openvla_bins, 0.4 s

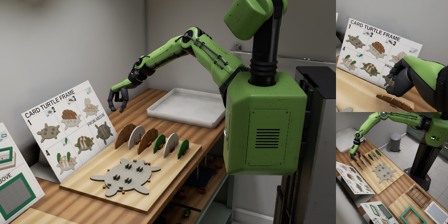R -213 -13 1735, -12 98 14, -91 -16 39, 21, tips 15 29 124, 23 65 125, 6 65 125, -10 40 66. Base. Camera 872, 0 -92 -40

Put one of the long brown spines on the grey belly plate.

129 157 140 128 128 128 57 128 128 128 128 128 128 128 128 128 128 128 128 128 128 128
